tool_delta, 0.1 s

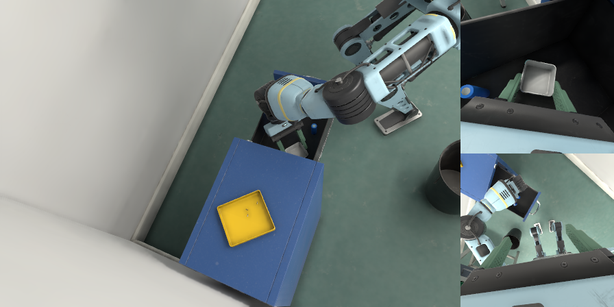R 20 553 706, 0 100 0, -37 0 93, 110. L -19 1070 466, 29 75 -60, -89 -1 -45, 59. Camera 1562, -20 90 40, 98 22 0

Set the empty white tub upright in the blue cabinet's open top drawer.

L496500504500500500495
